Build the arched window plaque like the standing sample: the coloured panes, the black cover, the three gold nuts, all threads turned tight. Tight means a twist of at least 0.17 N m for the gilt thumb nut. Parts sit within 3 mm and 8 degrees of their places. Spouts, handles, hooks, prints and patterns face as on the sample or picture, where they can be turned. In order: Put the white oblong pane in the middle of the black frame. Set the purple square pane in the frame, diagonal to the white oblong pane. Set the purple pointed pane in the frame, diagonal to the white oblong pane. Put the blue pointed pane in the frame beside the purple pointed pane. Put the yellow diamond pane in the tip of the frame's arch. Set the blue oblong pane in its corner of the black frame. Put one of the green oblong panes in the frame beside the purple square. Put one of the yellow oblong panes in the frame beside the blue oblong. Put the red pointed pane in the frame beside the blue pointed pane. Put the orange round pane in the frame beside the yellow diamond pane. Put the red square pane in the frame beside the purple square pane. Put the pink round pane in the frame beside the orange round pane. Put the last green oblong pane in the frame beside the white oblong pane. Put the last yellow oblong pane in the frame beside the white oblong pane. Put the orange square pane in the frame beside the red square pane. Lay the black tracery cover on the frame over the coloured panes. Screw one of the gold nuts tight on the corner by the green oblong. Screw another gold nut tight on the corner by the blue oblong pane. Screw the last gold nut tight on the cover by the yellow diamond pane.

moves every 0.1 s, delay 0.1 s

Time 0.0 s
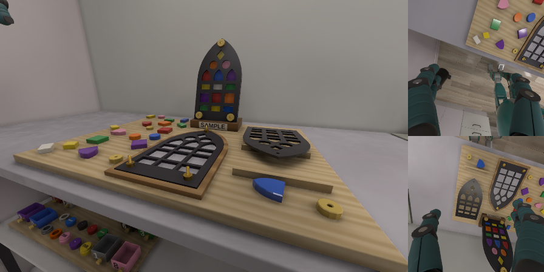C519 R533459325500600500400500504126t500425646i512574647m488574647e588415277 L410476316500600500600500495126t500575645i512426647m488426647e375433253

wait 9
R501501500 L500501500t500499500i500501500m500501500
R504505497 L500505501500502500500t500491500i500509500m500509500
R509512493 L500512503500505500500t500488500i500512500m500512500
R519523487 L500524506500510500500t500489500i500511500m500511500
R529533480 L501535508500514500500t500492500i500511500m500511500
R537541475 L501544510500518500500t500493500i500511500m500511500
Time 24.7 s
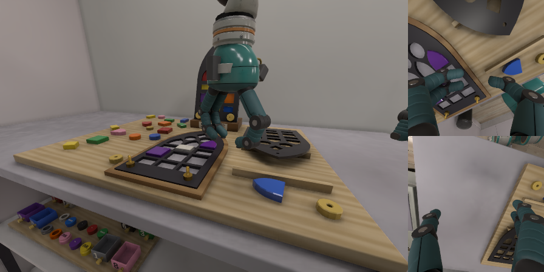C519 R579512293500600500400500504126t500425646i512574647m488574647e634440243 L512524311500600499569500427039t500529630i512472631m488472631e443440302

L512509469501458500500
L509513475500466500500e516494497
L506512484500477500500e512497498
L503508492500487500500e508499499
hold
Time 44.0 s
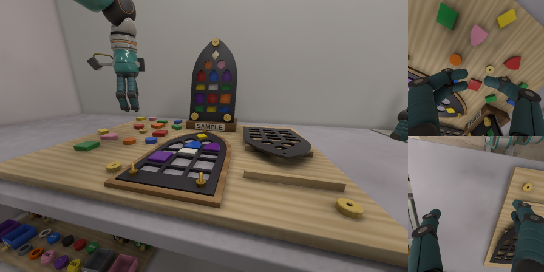C519 R579512293500600501400500504126t500425646i512574647m488574647e632440242 L451517358500600500475500597025t500522630i512479630m488480630e414440297

B508535466
B508536464
B509537463
B509538463
B509538463
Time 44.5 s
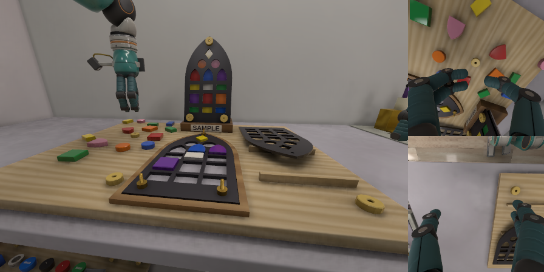C519 R579512293500600501400500504126t500425646i512574647m488574647e633440243 L451517358500600500475500597025t500522630i512479630m488480630e414440296

B509538463
B508538464
B508537465
B508535465
B508534467
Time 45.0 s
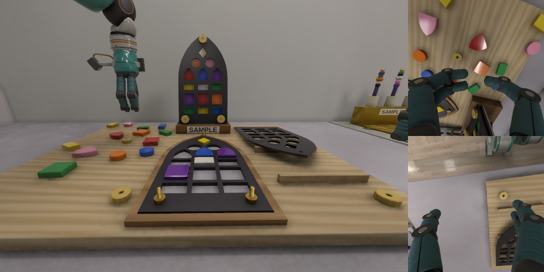C519 R580512293500600501400500504126t500425646i512574647m488574647e632440242 L451517358500600500475500597025t500522630i512479630m488480630e414440298

B507532469
B507530471
B506527473
B505524476
R501500500 B504521479
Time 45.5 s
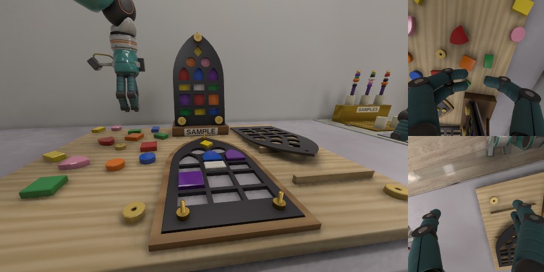C519 R580512293500600501400500504126t500425646i512574647m488574647e634440243 L451517358500600500475500597025t500522630i512479630m488480630e415440296

B504518483
B503515486
B502511489
B502507493
B501504497
